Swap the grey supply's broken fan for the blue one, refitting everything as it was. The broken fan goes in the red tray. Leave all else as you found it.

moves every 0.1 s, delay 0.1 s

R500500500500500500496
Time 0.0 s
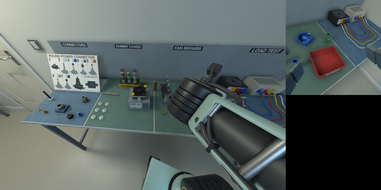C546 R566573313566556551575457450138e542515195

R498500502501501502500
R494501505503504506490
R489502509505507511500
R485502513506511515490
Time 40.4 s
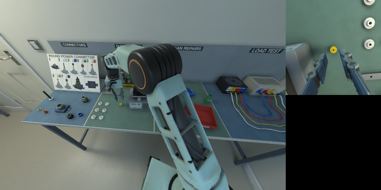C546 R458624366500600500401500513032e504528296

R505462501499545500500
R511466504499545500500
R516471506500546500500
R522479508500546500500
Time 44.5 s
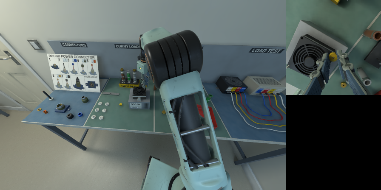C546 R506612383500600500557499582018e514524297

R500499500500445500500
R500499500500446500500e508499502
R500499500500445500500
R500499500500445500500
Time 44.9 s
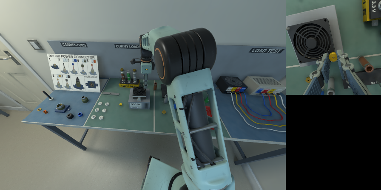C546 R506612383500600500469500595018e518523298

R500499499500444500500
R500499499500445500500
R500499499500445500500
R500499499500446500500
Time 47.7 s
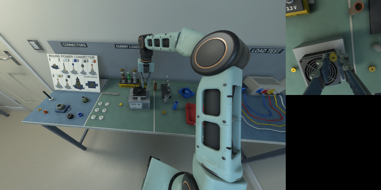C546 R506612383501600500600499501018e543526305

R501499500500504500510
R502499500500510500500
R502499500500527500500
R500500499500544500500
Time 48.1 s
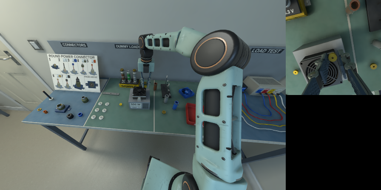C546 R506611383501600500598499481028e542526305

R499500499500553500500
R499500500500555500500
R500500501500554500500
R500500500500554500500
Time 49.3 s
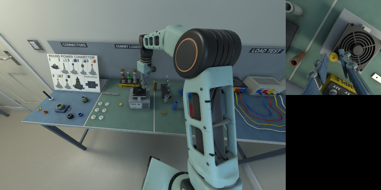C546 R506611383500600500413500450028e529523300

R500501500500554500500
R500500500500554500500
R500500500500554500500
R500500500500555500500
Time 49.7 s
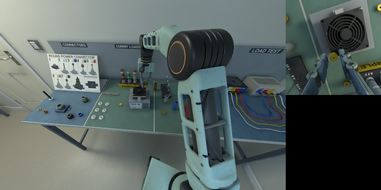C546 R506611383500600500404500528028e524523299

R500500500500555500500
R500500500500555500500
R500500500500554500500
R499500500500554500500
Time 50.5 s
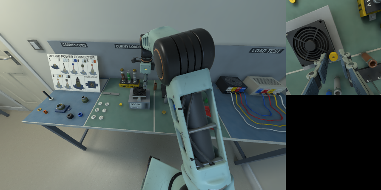C546 R506611383500600500534500594028e516524297

R500500500500554499500
R500500500500549499483
R500500500500529500500
R500500499500502500500
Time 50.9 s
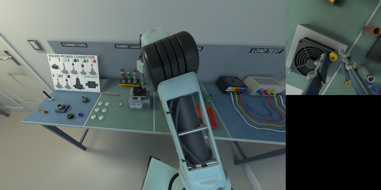C546 R506611383500600500584500554018e511525297

R500500500500475500500
R500500500500455500500
R500500500500446500500
R500500500500445500490
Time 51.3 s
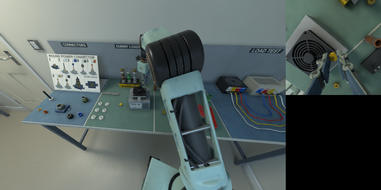C546 R506612383501600500543500590018e514524297

R500500500500446500500
R500500500500446500500
R500500500500446501500
R500500500500445501500
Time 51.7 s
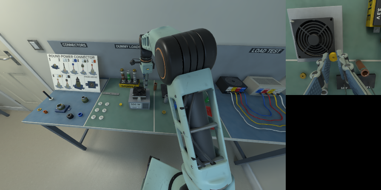C546 R506611383501600500455500589017e519523298

R500500499500446500500
R500500499500445500500
R500500499500446500500
R501500499500445500500
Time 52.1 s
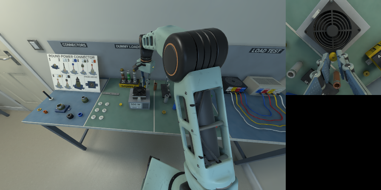C546 R506611383501600500408501538017e524523299

R501500499500445501500
R501500499500446501500
R501500499500446500500
R501500499500446500500
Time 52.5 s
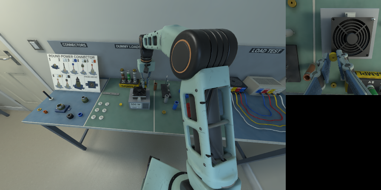C546 R506611383500600500409501458017e528523300

R501500499500446500500
R501500499500446500500
R501499499500446500500
R501499499500445500500
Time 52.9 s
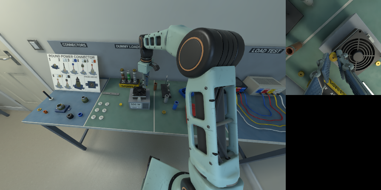C546 R506611383500600500466500406017e533523301

R501499499500445500500
R501499499500445500500
R501499499500445500500
R501500499500446500500
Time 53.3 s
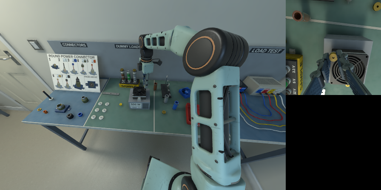C546 R506611383500600500546500411017e538524303

R502499499500446500500
R502499499500446500500e508502502
R502499499500446500500
R502499499500449500500
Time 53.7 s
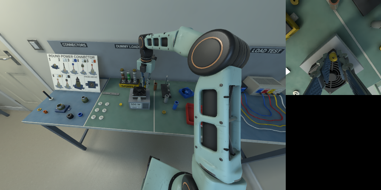C546 R506611383501600500596499472017e541526304

R502499499500468500500
R502499499500488501500
hold
hold
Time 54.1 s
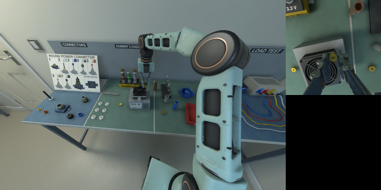C546 R506611383500600500600500502017e543526305

R500500500500500500500
hold
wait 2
R501500500500504500510
R502500500500511500500
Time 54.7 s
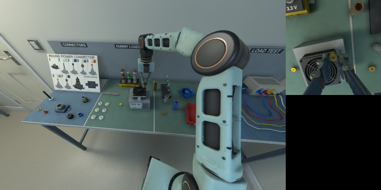C546 R506611383500600500600500500018e543526305

R501500499500528500500
R500500499500544500500
R499500500500553500500
R500499501500554500500
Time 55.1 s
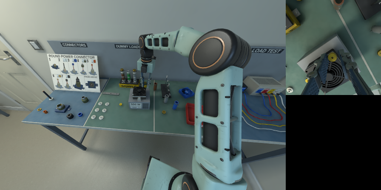C546 R506611383500600500578500437028e540525304

R500499501500555500500
R500500500500554500500
R499501500499554500500
R499500500499555500500
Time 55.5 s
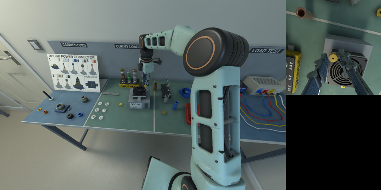C546 R506611383500600500518500402028e535524302

R500500500500555500500
R500500499500554500500
R500500500500554500500
R500500501500555499500
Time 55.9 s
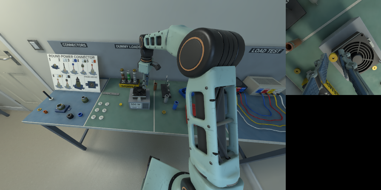C546 R506611383500600500441500419028e531523301

R500500500499555500500
R500500499500553500500
R500500500500553500500
R499500500500555500500
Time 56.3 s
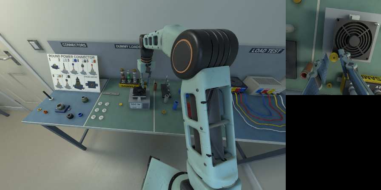C546 R506611383500600500401500487028e527523299

R500500500500555500500
R500500500500554500500
R500500500500554500500
R500500500499555500500
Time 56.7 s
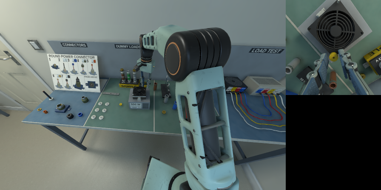C546 R506611383500600500430500572028e522523298

R500500500499554500500
R500500500500554500500
R500500500500554500500
R500500500500555500500
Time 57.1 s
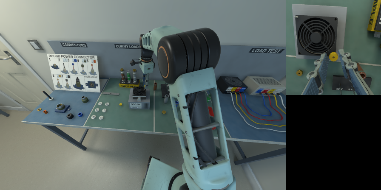C546 R506611383500600500503500600028e518523298

R500501500500555500500
R499500500500555500500
R499500500500554500500e485504498
R500500500500549499483
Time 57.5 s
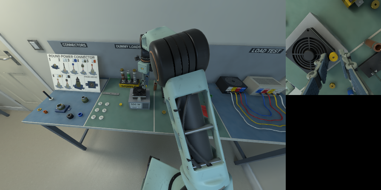C546 R506611383500600500568500573028e513524297

R500500500500528499500
R500500500500502500500
R500500500500475501500
R500500500500455500500
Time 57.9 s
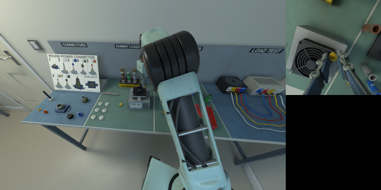C546 R506611383500600500574500567019e512524296

R500500500500447500500
R500500500500445500500
R500500500500445500500
R500500500500446500500
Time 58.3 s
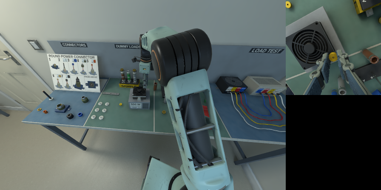C546 R506611383500600500504500600018e517523297

R500500500500445500500
R500500499500445500500
R500500499500445500500
R500500499500446500500
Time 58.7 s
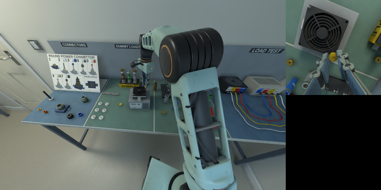C546 R506611383501600500430500571018e522523298

R500500499500446500500
R501500499500446501500
R501500499499446500500
R501500499500446500500
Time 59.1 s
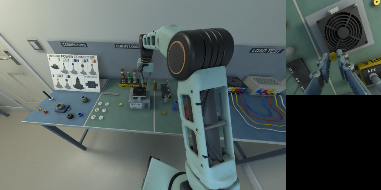C546 R506611383500600500400500498018e526523299

R501500499500446500500
R501500499500446500500
R501500499499445500500
R501500499499446500500
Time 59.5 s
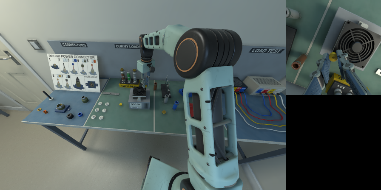C546 R506611383500600500432500426018e531523300

R501499499500446500500
R501499499500445500500
R501499499500445500500
R501499499500445500500
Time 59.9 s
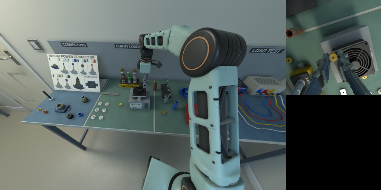C546 R506611383500600500508500400018e535524302

R501500499500446500500
R501500499500446500500
R502499499500446500500
R502499499500446500500
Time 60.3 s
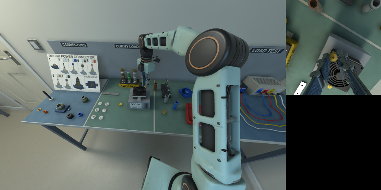C546 R506611383500600500578499437018e540525304

R502499499500446500500e508502502
R502499499500449501500
R502499499500468501500
hold
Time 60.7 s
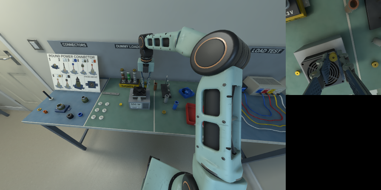C546 R506611383500600500600500501018e543526305

hold
hold
R501500500500504500510
R501500500500510500500
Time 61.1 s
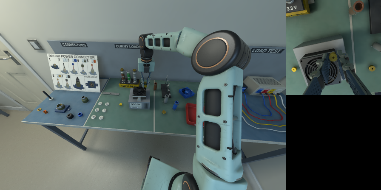C546 R506611383500600500600500499021e543526305

R501500500500528500500
R500500499500545500500
R499500499500553500500
R500500500500555500500
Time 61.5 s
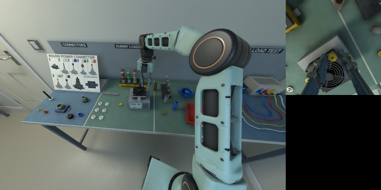C546 R506611383500600500584500445029e540525303

R500500501499555500500
R500500500499554500500
R500500500500554499500
R500500500500555499500
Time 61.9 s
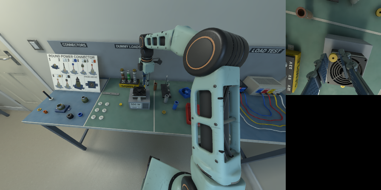C546 R506611383500600500517500401029e535524302

R499500500500554500500
R500500500500554500500
R500500500500555500500
R500500500500555500500
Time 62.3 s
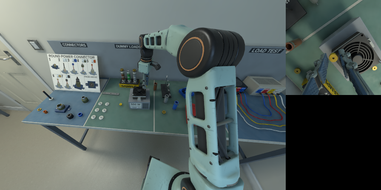C546 R506611383500600500440500420029e531523301

R500500500500554500500
R500500500499553500500
R500500500499554500500
R500500500500554500500
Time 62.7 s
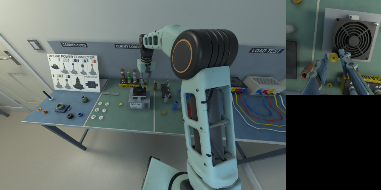C546 R506611383500600500400500498029e527523300

R499500500500555500500
R499500500500555500500
R500500500500555500500
R500500500500554500500
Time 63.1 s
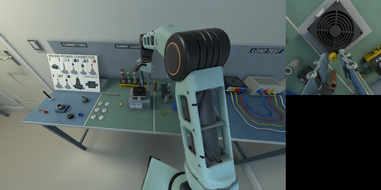C546 R506611383500600500423500564029e523523298

R500500500500554500500
R500500500500555500500
R500500500500554500500
R500500500499554500500
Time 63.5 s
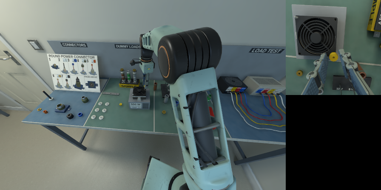C546 R506611383500600500493500600029e518523297

R500501500499555500500
R500500500500555500500e485503498
R500500500500554500500
R499500500500549500482
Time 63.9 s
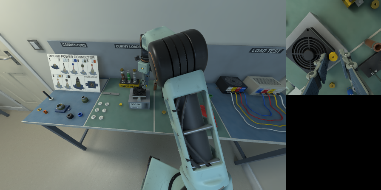C546 R506611383500600500568500573029e513524297

R500500500500529499500
R500500500500502499500
R500500500500475500500
R500500500500455500500
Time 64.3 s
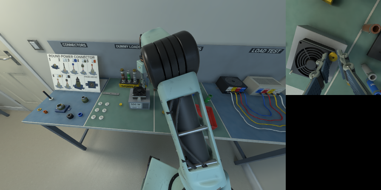C546 R506611383501600500575500566019e512525297

R500500500500446500500
R500500500500446500500
R500500500500446500500
R500500500500445500500
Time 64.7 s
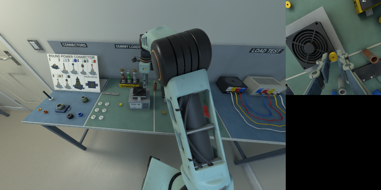C546 R506611383501600500504500600019e517523297

R500500500500445501500
R500500500500445501500
R500500499500445500500
R500500499500446500500
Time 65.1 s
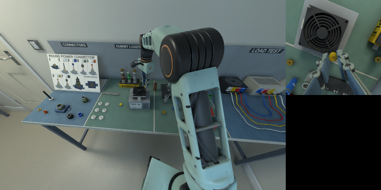C546 R506611383500600500430500571019e522523298

R500500499500446500500
R500500499500446500500
R500500499500445500500
R501500499500446500500
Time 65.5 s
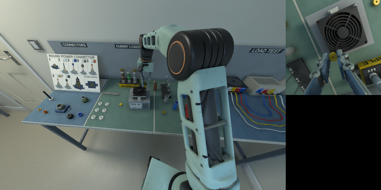C546 R506611383500600500400500498019e526522299

R501500499500446500500
R501500499500445500500
R501500499500446500500
R501500499500445500500
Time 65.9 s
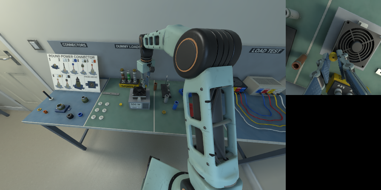C546 R506611383500600500433500426019e531523300

R501500499500446500500
R501500499500445500500
R501500499500445500500
R502500499500446500500
